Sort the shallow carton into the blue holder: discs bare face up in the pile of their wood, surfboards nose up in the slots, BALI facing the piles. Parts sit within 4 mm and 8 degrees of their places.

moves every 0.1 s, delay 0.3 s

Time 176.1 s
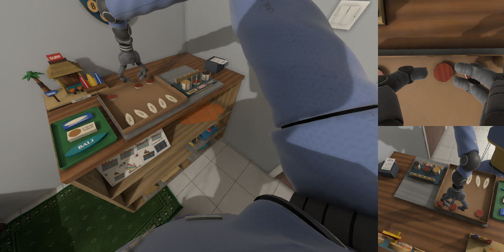C548 R414595433491599511580501560048t500464659i515534660m485535661e515486366

R501499500497500497500
hold
hold
hold
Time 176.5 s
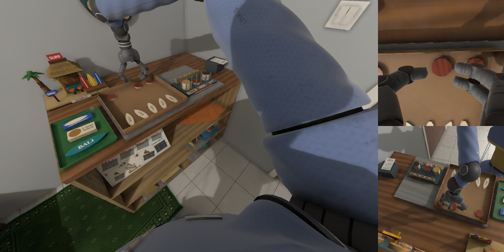C548 R416595433499600500581501559048t500464659i515534660m485535661e504489363

R499503499
R499508499
R499514499
R499516500
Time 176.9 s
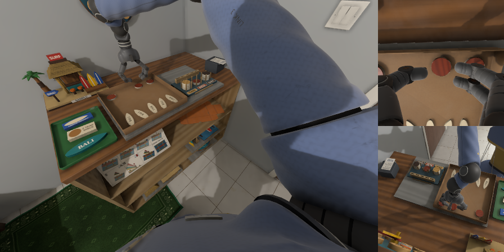C548 R416596433500600500581500559048t500464659i515534660m485535661e503489363

R499514500
R499510499
R500504498
hold
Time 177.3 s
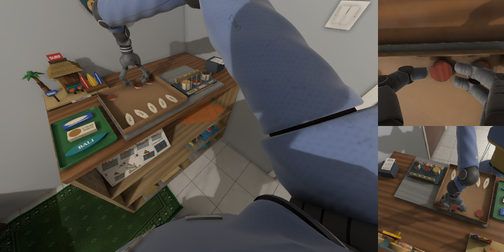C548 R416603433500600500581500559048t500464659i515534660m485535661e503493365

hold
R499499499
Rt500504500i500496500m500496499
Rt500505500m500495499
